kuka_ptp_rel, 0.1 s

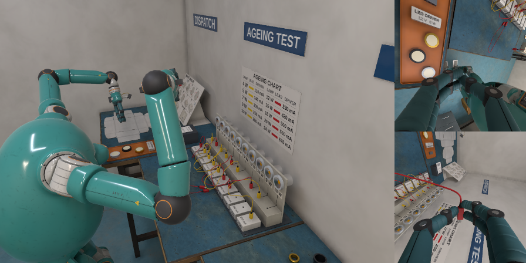R joints 71 72 12 118 103 -77 1, 415 -181 553, 57 76 -30, -1 38 93, 5, tips 0 -11 145, 12 10 146, -12 12 146. L joints 70 113 -63 104 -40 77 -87, 360 395 230, -2 -51 -86, -3 -86 51, 0, tips 0 5 144, 12 -3 146, -12 -3 146. Torso joints 461. Base. Camera 36 -984 824, 44 78 -45, 86 -51 -3

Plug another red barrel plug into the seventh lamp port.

R: PTP_REL {A1 -2.90, A2 0.36, A3 3.04, A4 0.09, A5 1.77, A6 -1.76, A7 -1.23}
R: GRIP(0.0)
L: PTP_REL {A1 0.00, A2 0.04, A3 0.00, A4 0.05, A5 0.01, A6 -0.02, A7 0.00}
L: GRIP(0.5)
